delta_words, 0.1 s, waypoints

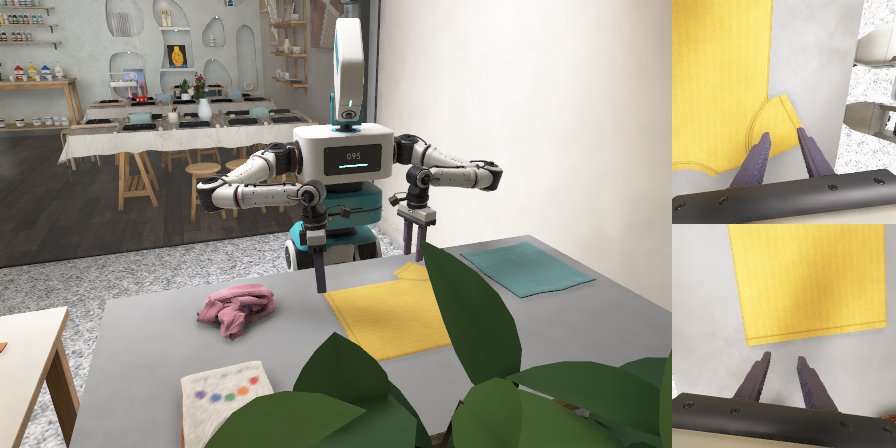R -38 621 1062, 9 99 -8, 6 -8 -100, 46. L 251 636 1277, 0 100 0, -53 0 85, 46. Base. Camera 1478, 0 38 92, 100 0 0

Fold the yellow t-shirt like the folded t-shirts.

R right 11 down 8 away 24 tipaway 2 ccw 6 tipleft 2 close 5 L right 2 down 2 away 11 cw 5 close 5 B500500500
